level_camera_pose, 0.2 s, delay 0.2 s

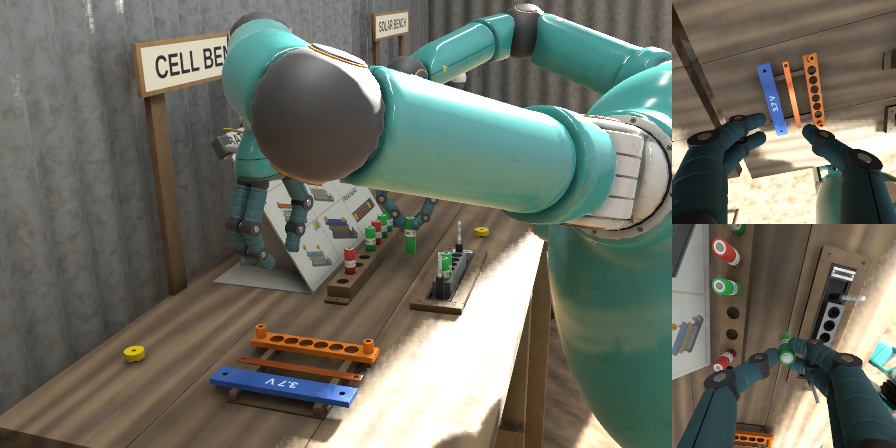R 108 362 1110, 2 100 0, 100 -2 -10, 7, tips 0 -12 145, 12 13 146, -12 11 146. L -83 280 770, 0 100 1, 60 0 80, 39, tips 0 29 146, 12 -27 146, -12 -27 146. Base. Camera 1322, -1 31 95, 100 4 0
R527591527502600500600498490007t500500500i500500500m500500500 L479570442500600501560500580039t500500500i500500500m500500500 B500500500

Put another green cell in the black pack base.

R541592519503600500599497490000t500514493i500489496m500489495
